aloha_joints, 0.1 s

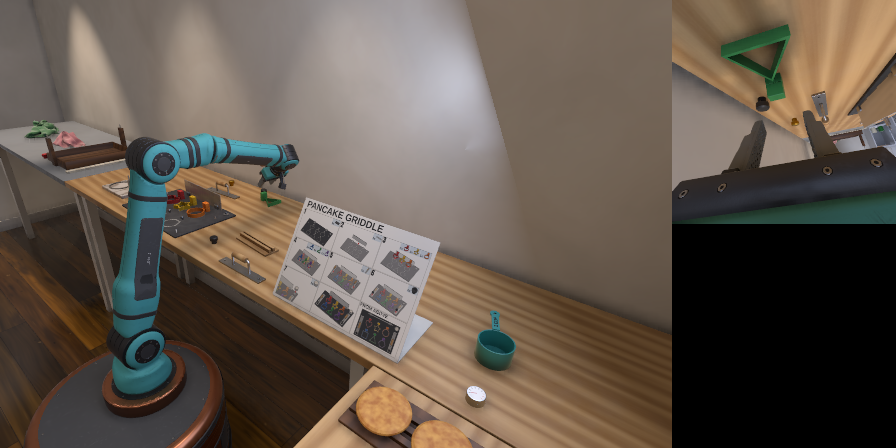R joints 3 11 94 48 74 -96, 793 120 94, 14 71 -69, -98 19 0, 48. Base. Camera -375 -1085 695, 74 52 -43, 58 -81 3
[0.054, 0.193, 1.646, 0.839, 1.287, -1.680, 0.44, 0.000, 0.000, 0.000]

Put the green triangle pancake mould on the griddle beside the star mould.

[0.054, 0.222, 1.636, 0.841, 1.302, -1.720, 0.44, 0.000, 0.000, 0.000]
